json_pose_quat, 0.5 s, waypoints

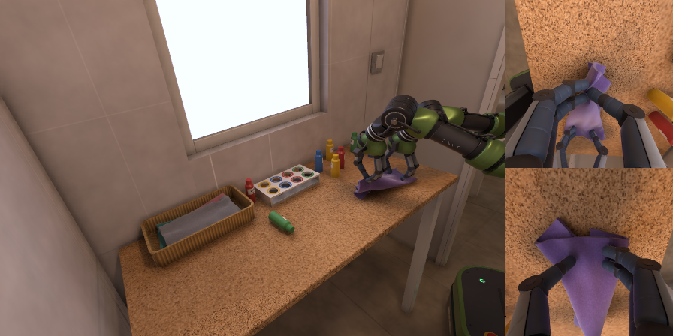R 529 35 26, -1 0 -100, -90 43 1, 37, tips 0 -28 146, 12 27 146, -12 26 147. L 604 189 80, 0 0 -100, 90 -43 0, 0, tips 0 6 142, 12 -9 145, -12 -8 145. Base. Camera 504 949 517, 53 -72 -45, -84 -53 -13
{"right": {"position": [0.529, 0.035, 0.026], "rotation": [0.003, 0.534, -0.845, -0.004], "gripper": 0.037, "thumb": [0.000, -0.028, 0.146], "index": [0.012, 0.027, 0.146], "middle": [-0.012, 0.026, 0.147]}, "left": {"position": [0.604, 0.189, 0.080], "rotation": [0.000, -0.845, -0.534, 0.000], "gripper": 0.000, "thumb": [0.000, 0.006, 0.142], "index": [0.012, -0.009, 0.145], "middle": [-0.012, -0.008, 0.145]}, "base": [0.000, 0.000, 0.000]}

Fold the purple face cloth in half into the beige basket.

{"right": {"position": [0.529, 0.035, 0.022], "thumb": [0.000, -0.027, 0.146], "index": [0.012, 0.026, 0.147], "middle": [-0.012, 0.027, 0.147]}, "left": {"position": [0.605, 0.188, 0.080], "thumb": [0.000, -0.003, 0.138], "index": [0.012, 0.000, 0.142], "middle": [-0.012, 0.000, 0.141]}}
